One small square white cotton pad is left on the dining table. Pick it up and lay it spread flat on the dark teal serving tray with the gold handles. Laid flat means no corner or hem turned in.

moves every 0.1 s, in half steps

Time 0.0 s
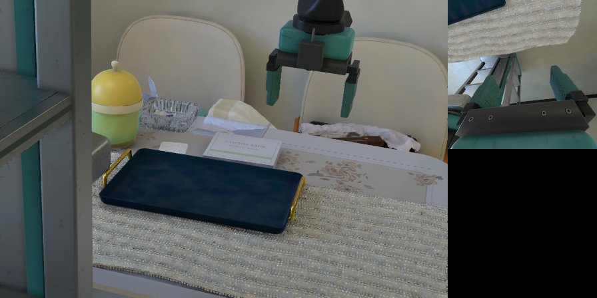C523 R540588500500600500596500471094e479492484

R500500500500500500460
R493504517500500500460
R482510541500498500460
R470516568500496500472
R463522589500496500500
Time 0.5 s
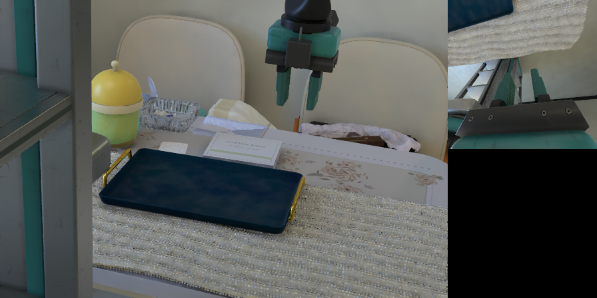C523 R537590507500600500596500472032e478492487

R460528599500496500500
R458532602500494500500
R456534601
R458534602502496501500
R459536601502494501500
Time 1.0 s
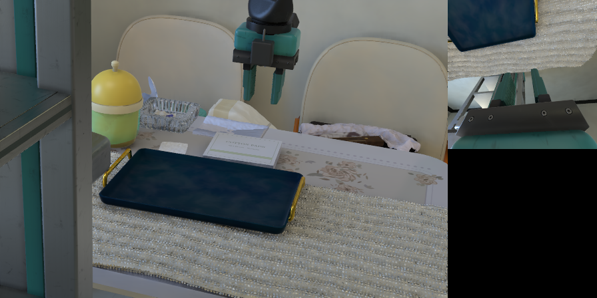C523 R525599536500600500597500477032e480496500

R459538601500494500500
R459542601500494500500
R460542599
R458544598502496501500
R459544596503494499500
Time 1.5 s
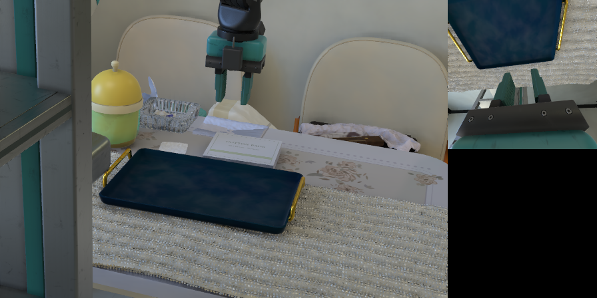C523 R515609560500600499598500481032e481504517

R462546595501494498500
R461550597500494500500
R460550594
R460552594502496501500
R463552594502494501500
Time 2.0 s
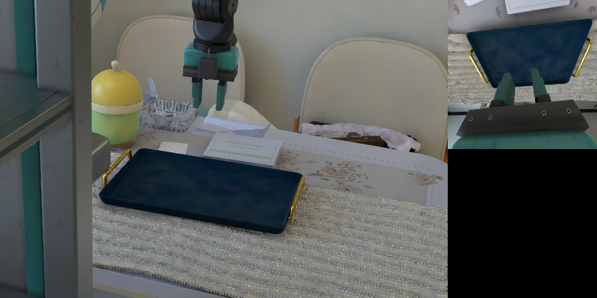C523 R504623587500600500599500486032e479517536

R463558594500494500500
R463558589501496498500
R463560589503496499500
R466564588502494501500
R467568587500494500500
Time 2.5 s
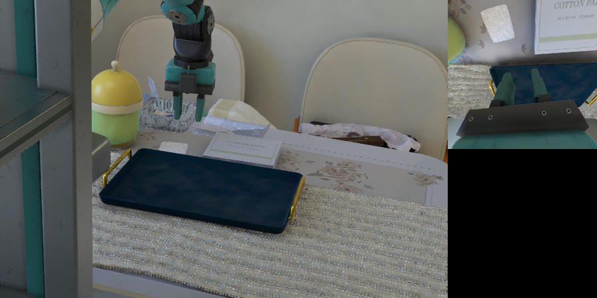C523 R495640611500600499600500490032e475538552

R468572580500496500500
R469578579503496499500
R476574565
R481564547
R492546527500500500500
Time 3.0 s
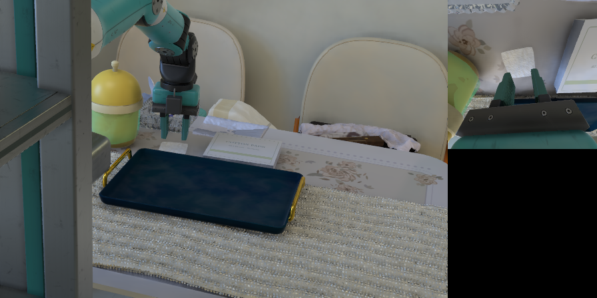C523 R488656626500600500600500493032e470566561

R497528514
R499512506
hold
hold
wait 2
R502504501
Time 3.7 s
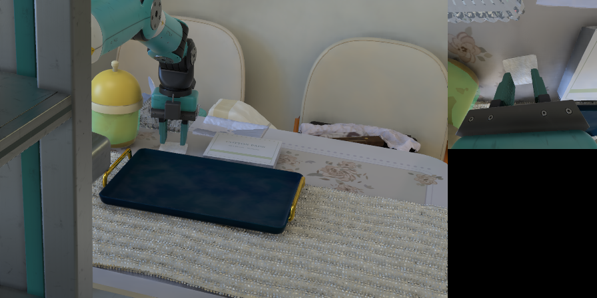C523 R487660628500600500600500493032e470573562

R502510501
R500512500
R499510502500498500500
R499510502
R499512502
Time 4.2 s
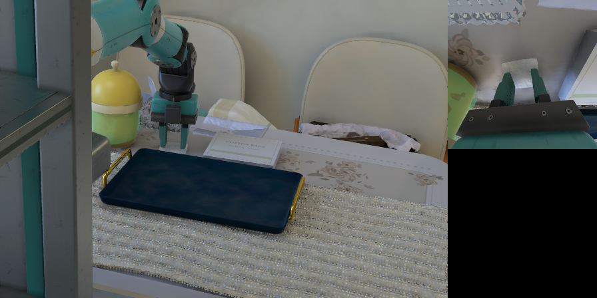C523 R488663628500600500600500494032e470576562

R499510502
R500510500
R500510500
R500500500
hold
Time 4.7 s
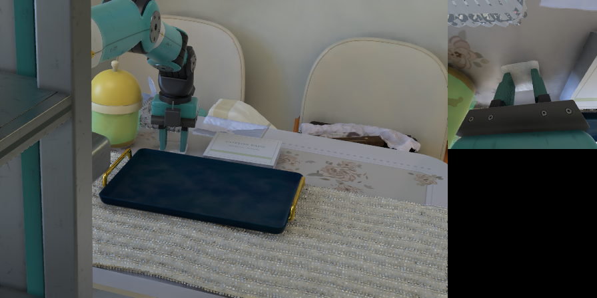C523 R487664629500600500600500494032e470578562

hold
hold
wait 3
R500502500500500500497
hold
R500502500500500500497
